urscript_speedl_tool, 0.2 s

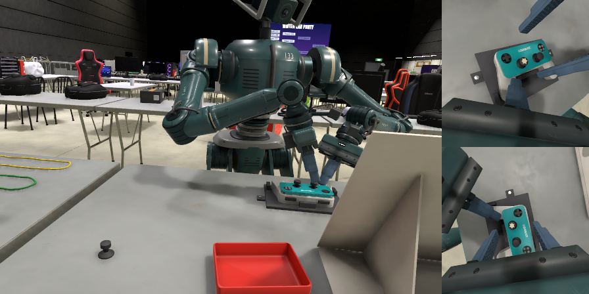R 242 241 686, 35 94 -4, -11 0 -99, 71. L 291 280 726, -49 80 -33, -75 -20 63, 0. Base. Camera 330, 1 27 96, 100 -5 0

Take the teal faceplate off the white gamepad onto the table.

speedl(in_tool([0.000, 0.000, 0.000, 0.00, 0.00, 0.00]), a=5) # right
rq_move(73) # right
speedl(in_tool([0.000, 0.000, 0.000, 0.00, 0.00, 0.00]), a=5) # left
rq_move(254) # left
set_base([0.000, 0.000, 0.00])
